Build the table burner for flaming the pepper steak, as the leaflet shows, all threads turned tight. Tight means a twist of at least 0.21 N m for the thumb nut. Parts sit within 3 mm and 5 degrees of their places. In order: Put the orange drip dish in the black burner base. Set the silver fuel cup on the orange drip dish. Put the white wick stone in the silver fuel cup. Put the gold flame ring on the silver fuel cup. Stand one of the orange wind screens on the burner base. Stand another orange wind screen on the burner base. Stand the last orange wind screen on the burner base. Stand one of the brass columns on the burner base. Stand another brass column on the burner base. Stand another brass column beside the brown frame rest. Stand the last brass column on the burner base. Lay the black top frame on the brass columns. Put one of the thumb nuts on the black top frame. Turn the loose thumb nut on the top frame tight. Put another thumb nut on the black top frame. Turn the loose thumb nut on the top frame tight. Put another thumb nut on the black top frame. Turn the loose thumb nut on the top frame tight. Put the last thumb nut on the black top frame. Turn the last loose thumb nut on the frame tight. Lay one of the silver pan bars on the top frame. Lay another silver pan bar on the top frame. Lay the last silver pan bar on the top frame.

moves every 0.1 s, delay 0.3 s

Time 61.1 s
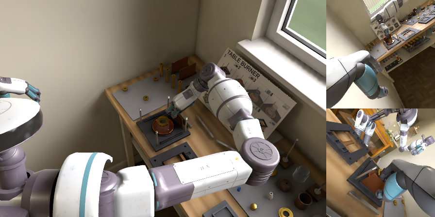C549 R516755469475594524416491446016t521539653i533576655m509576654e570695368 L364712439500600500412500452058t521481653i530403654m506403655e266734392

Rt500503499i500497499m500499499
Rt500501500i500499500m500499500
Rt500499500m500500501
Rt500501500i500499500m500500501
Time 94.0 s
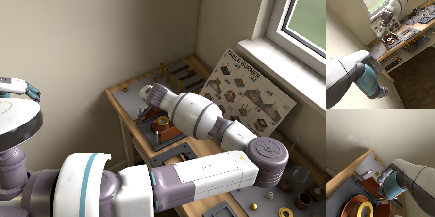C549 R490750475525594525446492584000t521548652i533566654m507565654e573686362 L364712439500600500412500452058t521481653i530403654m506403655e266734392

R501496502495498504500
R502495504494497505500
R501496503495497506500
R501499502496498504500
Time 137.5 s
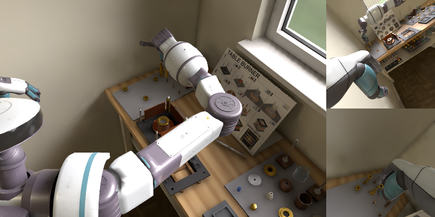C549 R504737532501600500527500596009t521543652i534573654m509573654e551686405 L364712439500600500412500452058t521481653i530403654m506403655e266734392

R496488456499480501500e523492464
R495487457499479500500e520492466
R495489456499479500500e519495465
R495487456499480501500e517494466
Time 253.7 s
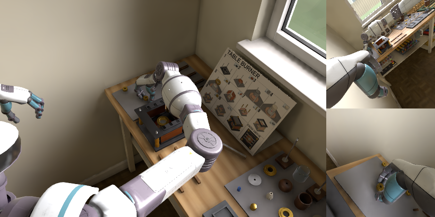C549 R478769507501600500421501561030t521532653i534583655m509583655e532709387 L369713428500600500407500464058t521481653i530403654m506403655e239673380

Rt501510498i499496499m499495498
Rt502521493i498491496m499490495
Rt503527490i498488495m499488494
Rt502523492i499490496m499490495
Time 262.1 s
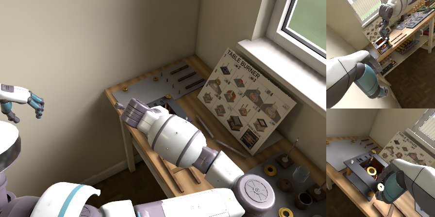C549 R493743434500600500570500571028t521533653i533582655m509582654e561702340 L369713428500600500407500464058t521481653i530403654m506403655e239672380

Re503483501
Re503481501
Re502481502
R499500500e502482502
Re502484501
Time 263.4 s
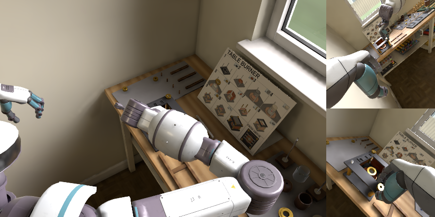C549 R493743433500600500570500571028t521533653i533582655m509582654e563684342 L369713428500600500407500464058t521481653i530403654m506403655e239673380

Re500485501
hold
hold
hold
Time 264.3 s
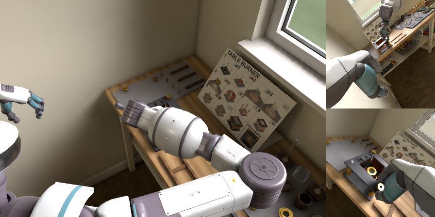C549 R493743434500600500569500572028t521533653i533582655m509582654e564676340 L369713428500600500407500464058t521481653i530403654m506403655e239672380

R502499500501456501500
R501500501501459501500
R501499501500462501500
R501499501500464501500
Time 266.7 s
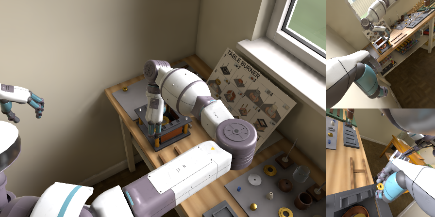C549 R493742434499600500484500401020t522538653i534579655m509577655e550674370 L369713428500600500407500464058t521481653i530403654m506403655e239672380

R502499499500560501500t502511497i499493498m500496499
R501499499500560501500t503513496i498490497m499494498
R501499499501559501500t503518494i498489497m499492497
R501499499501559501500t503517495
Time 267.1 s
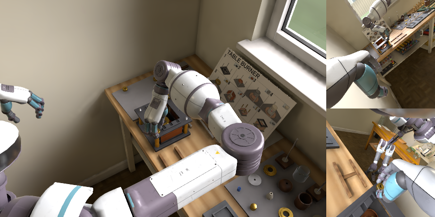C549 R493743434501600500429500429017t521540652i534578654m509577653e557674357 L369713428500600500407500464058t521481653i530403654m506403655e239672380

R501498499501558501500i498488497e517499441
R500498499501553501500m500493498
R500498499502547501500
R500499500502542501500t502515496i498489497m500494498
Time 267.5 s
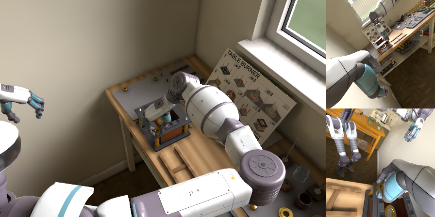C549 R494743434501600499400501503016t521540652i534578654m508576653e565676336 L369713428500600500407500464058t521481653i530403654m506403655e239672380

R500499500502539501500t502514496i498491497m500495498
R500499500501536501500t501512496m500496498
R500499499501535500500t501511497i498492498m500497499
R499499500501535500500t501510497i498493498m500497499e501498490
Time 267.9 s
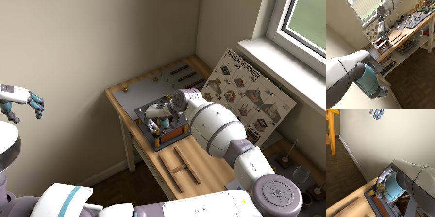C549 R494743434501600499421501562016t522540653i534578655m509575654e568676321 L369713428500600500407500464058t521481653i530403654m506403655e239672380

R499499500501535500500
R499499500500536500500t501510498i499493498m500498499
R499500500500538500500e499505511
R499500500500541500500
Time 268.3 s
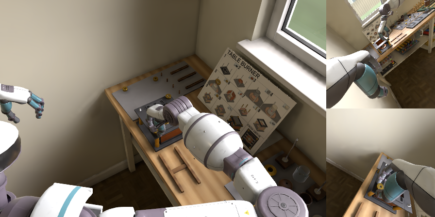C549 R493743433500600499460501592017t522539652i534578655m509576654e568676317 L369713428500600500407500464058t521481653i530403654m506403655e239672380

R499500500500544499500t501509497
R499500501500548499500
R499500501500552499500t501506498i499495498m500498499
R499500501499556499500t501503500i500498500m500499500
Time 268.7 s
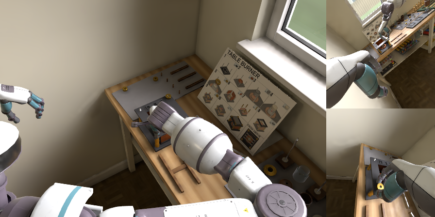C549 R493743433499600499512501599017t521539653i534578655m509576654e568677324 L369713428500600500407500464058t521481653i530403654m506403655e239673380

R499500501499556499500t500501500i500501500m500501500e478500570
R499500501499539498500t501500500i500501500
R499500501498517498500t501500500i500502500m500502500
Rt501500500i500502500
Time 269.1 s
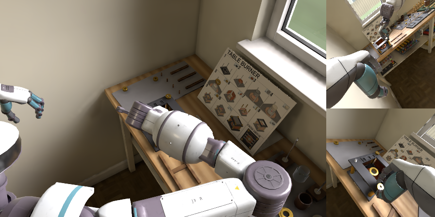C549 R493743433498600501575501566019t520538653i534578655m509576654e562678346 L369713428500600500407500464058t521481653i530403654m506403655e239673380

Rt501499500i500503500m500503500
Rt502498500i500503500m500503500
Rm500502500
R500500500500484500500t501499500
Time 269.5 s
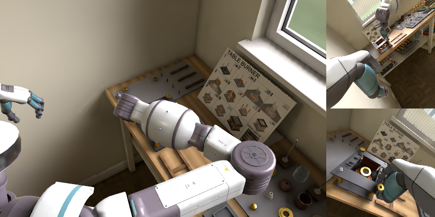C549 R493743434500600500589500546023t520536653i534580655m509578654e560678353 L369713428500600500407500464058t521481653i530403654m506403655e239673380

R500499499500461500500m500501500
R502498497500447500500e521498435
R502498497501445500500i499500500
R502498498501449501500
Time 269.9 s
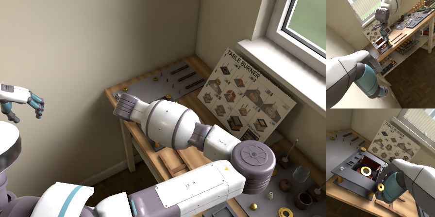C549 R493743434500600499582500557027t522534653i534582655m509581654e562678346 L369713429500600500407500464058t521481653i530403654m506403655e239673380

R501500500501453501500
R501499501501457502500
R501500500501459502500
R502500500500462502500
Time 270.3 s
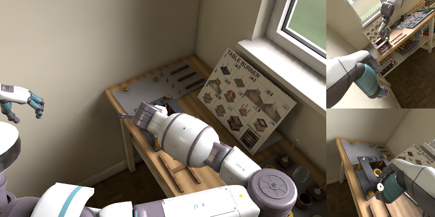C549 R493742433502600499523501597027t522534653i534582655m509582654e568678324 L370713428500600500407500464058t521481653i530403654m506403655e239672380

R502499500500463501500e501495493
R501499501500464501500
R501499502501464501500
R500500501500464502500
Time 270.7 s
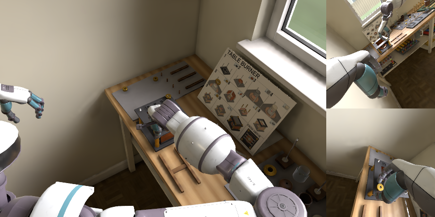C549 R493742433501600499469501595027t522534653i533582655m509582654e568678317 L369713428500600500407500464058t521481653i530403654m506403655e239672380

R501500501500463501500
R501500501500461501500
R500500501499458500500
R499500501499454500500e492500542
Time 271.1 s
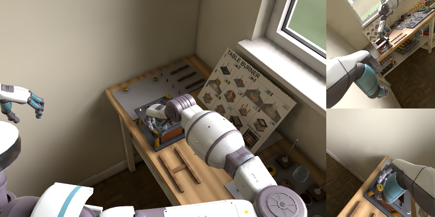C549 R493742433501600500427500569027t522534653i533582655m509582654e568677321 L369713428500600500407500464058t521481653i530403654m506403655e239673380

R499500502499448500500
R499501502499443500500t500502500i500496500m500499501
R499502501499440500500t500505500i500494500m500496501e480502562
R498502501499446500500
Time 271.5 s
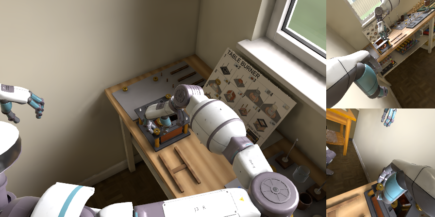C549 R494742433501600501401500516027t522534653i533582655m509582654e565678335 L369713428500600500407500464058t521481653i530403654m506403655e239672380

R499499501499467499500t500500499i500498499m500499499
R500500500498494499500t500505498i499495498m500498498
R501499499499525499500t501512496i499492497m500496497e509498478
R502500499500548500500t502519495i498488497m500492497
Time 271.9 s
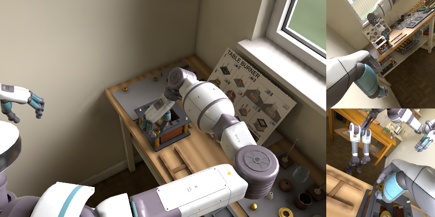C549 R493743434499600501417500444021t522538653i534580656m509578655e559679354 L369713428500600500407500464058t521481653i530403654m506403655e239673380

R502499498500558500500t503524492i498486495m500491496e519497444
R501499498500558501500i498485495
R500499499501553501500t504520493
R500499499502548501500t505519494i498487496m499492497
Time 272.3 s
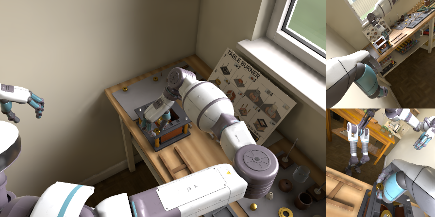C549 R494743434501600499402501480017t521541652i534579655m509577653e564679341 L369713428500600500407500464058t521481653i530403654m506403655e239673380

R500499499502544501500t505518494i497488496m499493497e507497460
R499499499501540501500t504517495m499494498
R499499499501537501500t504516495i497489497
R499499499501536501500m500495498
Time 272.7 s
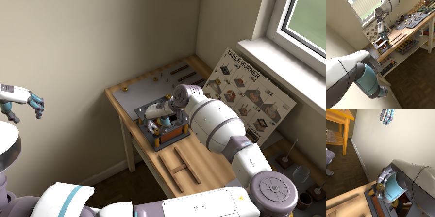C549 R494743434501600499413502549016t521541652i535579655m509576653e568678324 L369713428500600500407500464058t521481653i530403654m506403655e239673380

R499499499501535500500t503515495
R499499500501535500500m500496498
R498500500501535500500
R498500500500538500500t503515496i499489497
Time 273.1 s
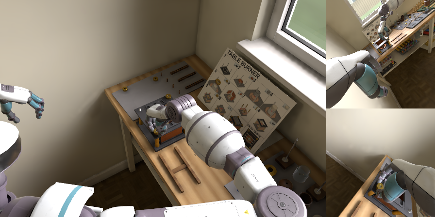C549 R494743433500600499448501586017t521540652i533579655m508576653e568678317 L369713428500600500407500464058t521481653i530403654m506403655e239673380

R498499500500540499500e498507520
R499500501500543499500t504516495
R498500501500547499500
R498500501500552499500t504513496i498491497m500496499
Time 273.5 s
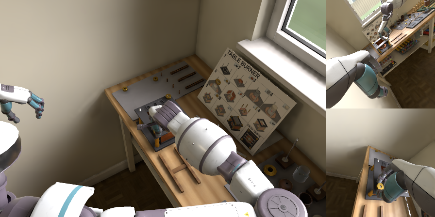C549 R493743433499600499496501600017t521540652i534579655m508576653e568679320 L369713428500600500407500464058t521481653i530403654m506403655e239673380

R498500502499556499500t501506499i499497499m500499500
R499500502499557498500t499500500i500501500m500501500e478508571
R499500502499541498500t500499500
R499500501499519498500i500501500m500501500
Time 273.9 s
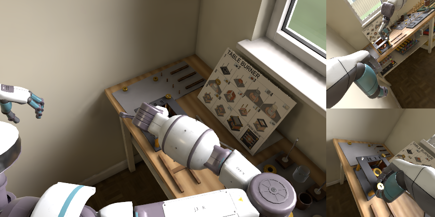C549 R493743433498600500559501581017t521539652i534578655m508576653e564683339 L369713428500600500407500464058t521481653i530403654m506403655e239673380

Rt502500500i500502500m500501500
Rt502500500i500503500m500502500
R500500500499500499500m500502500
Rt501500499m500501500
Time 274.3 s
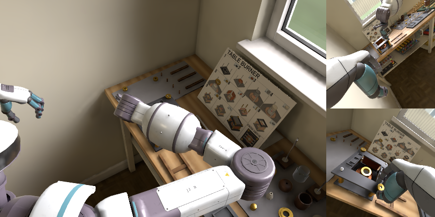C549 R493743434499600501589500545022t519536653i534579655m508578653e560684351 L369713428500600500407500464058t521481653i530403654m506403655e239672380

Rt501500499m500499500
R500500500500491500500
R501499499500470500500e512493467
R501498498500452500500t501501500
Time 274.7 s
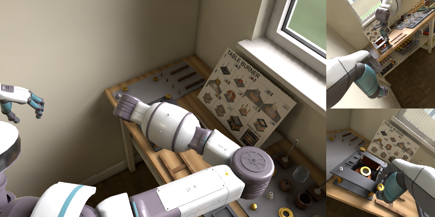C549 R493743434500600500589500545024t520536652i534582655m508580653e560684352 L369713428500600500407500464058t521481653i530403654m506403655e239672380

R502497497500444500500t500501500
R502497498501445501500
R501498500501450502500
R501499501501455502500e507492458
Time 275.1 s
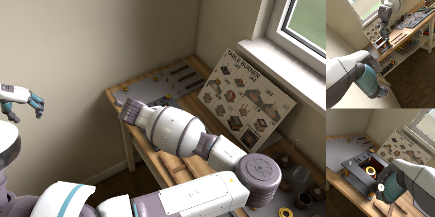C549 R493743434501600499561500579024t521536652i534582655m508579653e565682335 L369713428500600500407500464058t521481653i530403654m506403655e239673380

R501500500501459502500t500499501i500501500m500501500
R501500500501461501500
R501500500501463501500
R501499501501464502500
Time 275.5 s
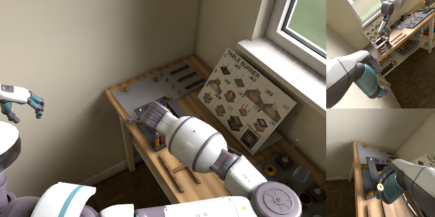C549 R493742433501600499498501600023t521536652i534582655m508579653e568679319 L369713428500600500407500464058t521481653i530403654m506403655e239673380

R501499501500464502500
R501500501500464501500t500499500m500501501
R501500501500464501500i500499500m501502501
R501500501500461501500
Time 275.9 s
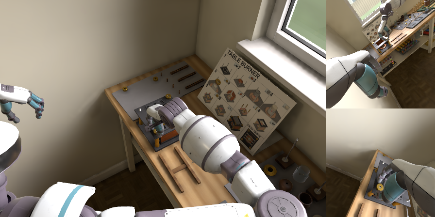C549 R493742433501600500444501583025t521535653i534583655m508579653e568680317 L369713428500600500407500464058t521481653i530403654m506403655e239673380

R500500501499457500500e495502533
R499501501499454500500
R499501502499449500500m500501501e489503550
R499502501499444500500t501501501i500497500m500499501
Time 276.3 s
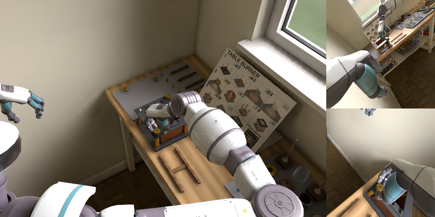C549 R494742433500600501413500550027t521535653i534582655m509581654e567681325 L369713428500600500407500464058t521481653i530403654m506403655e239673380

R499501501499440499500t501504500i500494500m500495500e481505561
R499502501499443499500
R499501501499462499500i499498499m500498499
R500501500498488499500t501508498i499495498m499497498e494498515
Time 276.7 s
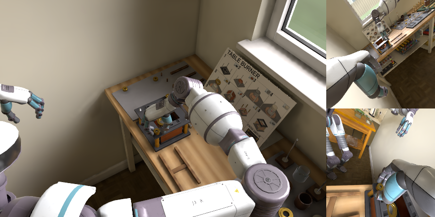C549 R494742434500600501402500480026t521535653i534581655m509581655e562683345 L369713428500600500407500464058t521481653i530403654m506403655e239672380

R501500499499520499500t501514496i498492497m499495497
R502500499499544500500t501514496m499494498
R502499498500557500500t502517495i498490497m500494498e519497445
R501499498500559500500t503518494i498489496m500493497
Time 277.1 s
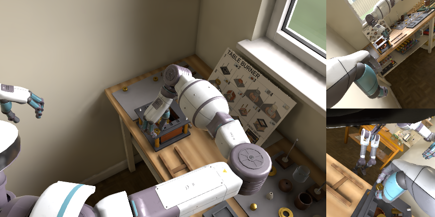C549 R493743434500600500417500444019t522539653i534579655m509577653e560683352 L369713428500600500407500464058t521481653i530403654m506403655e239673380

R500499498501555501500m500493497
R500499499501551501500t503516495e511494450
R500499499501546501500i499489497m500494498
R500499499502541501500t503517495
